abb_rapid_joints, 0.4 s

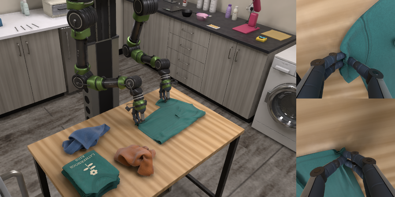R joints -23 -11 119 -18 -76 -152, 419 -109 851, -5 0 -100, -99 11 5, 0, tips 0 -7 145, 12 3 147, -12 4 146. L joints -5 -28 130 10 -62 165, 346 181 838, 0 0 -100, 95 -32 0, 6, tips 0 12 146, 12 -10 147, -12 -12 147. Torso joints 637. Base. Camera 1355 -949 1851, -60 58 -56, 67 74 5
T_ROB_R: MoveAbsJ [-23.0,-10.5,119.3,-17.6,-76.2,-151.8], vmax, fine, tool0;
T_ROB_R: g_MoveTo 0.0;
T_ROB_R: Set_thumb [0.0,-7.4,144.5];
T_ROB_R: Set_index [11.5,2.7,146.6];
T_ROB_R: Set_middle [-11.5,3.6,146.3];
T_ROB_L: MoveAbsJ [-4.7,-28.2,129.7,10.2,-62.4,164.6], vmax, fine, tool0;
T_ROB_L: g_MoveTo 6.2;
T_ROB_L: Set_thumb [0.0,12.2,145.5];
T_ROB_L: Set_index [11.5,-10.0,146.9];
T_ROB_L: Set_middle [-11.5,-12.4,146.5];
Set_torso [636.7];
Set_base [0.0,0.0,0.0];

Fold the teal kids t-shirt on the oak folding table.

T_ROB_R: MoveAbsJ [-23.0,-10.5,119.3,-17.6,-76.3,-151.8], vmax, fine, tool0;
T_ROB_R: Set_thumb [0.0,22.1,124.8];
T_ROB_R: Set_index [11.5,-22.3,131.5];
T_ROB_R: Set_middle [-11.5,-20.2,132.4];
T_ROB_L: MoveAbsJ [-4.6,-28.2,129.2,10.2,-62.2,164.5], vmax, fine, tool0;
T_ROB_L: g_MoveTo 0.1;
T_ROB_L: Set_thumb [0.0,8.4,145.6];
T_ROB_L: Set_index [11.5,-0.6,146.2];
T_ROB_L: Set_middle [-11.5,-4.4,146.5];
Set_base [0.0,0.1,0.0];
